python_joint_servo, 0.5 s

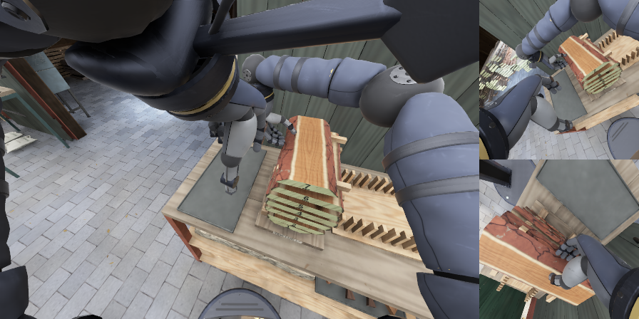R joints 109 8 -113 59 107 -107 -25, 554 -151 1180, -31 -83 -46, 16 44 -89, 43, tips 15 17 124, 21 75 125, 4 75 125, -12 76 122, -27 78 109. L joints 123 21 -63 126 101 -100 90, 294 -3 1331, 0 -1 -100, -93 36 0, 73, tips 15 -3 125, 24 -91 125, 6 -90 125, -10 -40 66, -21 -39 59. Torso joints 785. Base. Head 0 45. Camera 131 1 1499, 71 0 -71, 0 -100 0
right.servo_j([1.910, 0.135, -1.969, 1.029, 1.862, -1.868, -0.434])
right.gripper.move(0.043)
right.move_thumb(0.015, 0.017, 0.124)
right.move_index(0.021, 0.075, 0.125)
right.move_middle(0.004, 0.075, 0.125)
right.move_ring(-0.012, 0.076, 0.122)
right.move_little(-0.027, 0.078, 0.109)
left.servo_j([2.153, 0.362, -1.100, 2.200, 1.761, -1.747, 1.569])
left.gripper.move(0.073)
left.move_thumb(0.015, -0.003, 0.125)
left.move_index(0.024, -0.091, 0.125)
left.move_middle(0.006, -0.090, 0.125)
left.move_ring(-0.010, -0.040, 0.066)
left.move_little(-0.021, -0.039, 0.059)
torso.move(0.785)
base.move(0.000, 0.000, 0.000)
head.move(0.001, 0.786)

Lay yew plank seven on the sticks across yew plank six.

right.servo_j([1.936, 0.180, -1.998, 1.096, 1.880, -1.837, -0.424])
right.gripper.move(0.044)
right.move_index(0.021, 0.076, 0.125)
left.servo_j([2.154, 0.358, -1.101, 2.198, 1.760, -1.747, 1.571])
left.gripper.move(0.072)
left.move_index(0.024, -0.090, 0.125)
left.move_middle(0.006, -0.091, 0.125)
